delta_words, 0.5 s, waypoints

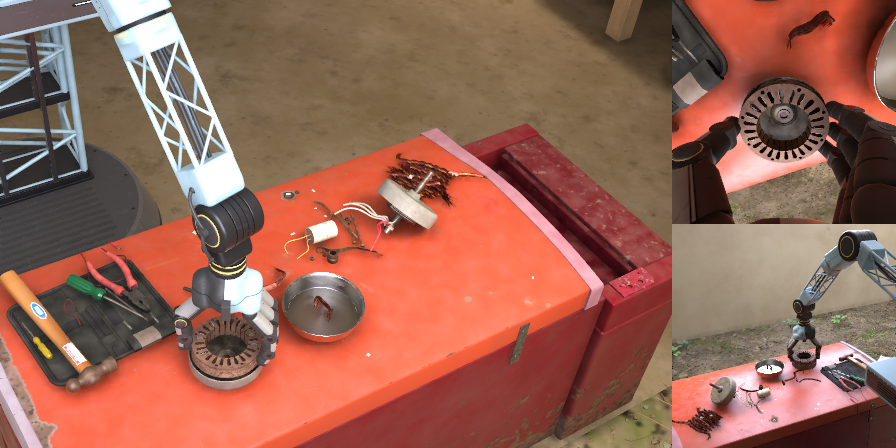R -97 1272 1048, -1 100 -2, 100 1 3, 114, tips 0 -70 176, 30 62 178, 0 68 178, -30 61 179. Camera 1324, 5 69 73, 100 -7 0

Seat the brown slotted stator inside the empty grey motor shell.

R down 3 near 1 tipaway 3 close 15t500545495i500477499m500471499r500477499
